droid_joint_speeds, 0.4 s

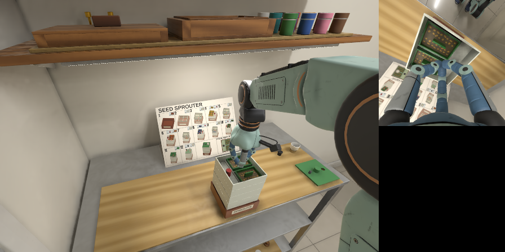R joints 13 6 100 2 64 -106, 420 -98 226, 1 -1 -100, -4 100 -1, 0, tips 0 -7 147, 7 4 147, -6 4 148. Torso joints 235. Base. Head -16 34. Camera 60 187 662, 80 -23 -56, -28 -96 0

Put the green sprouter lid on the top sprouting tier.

[0.00, 0.00, 0.00, 0.00, 0.00, 0.00, 1.00, 0.000, 0.000, 0.000, 0.000, 0.000, 0.000, 0.000, 0.000, 0.000, 0.000, 0.000, -0.122, 0.000, 0.00, 0.00]
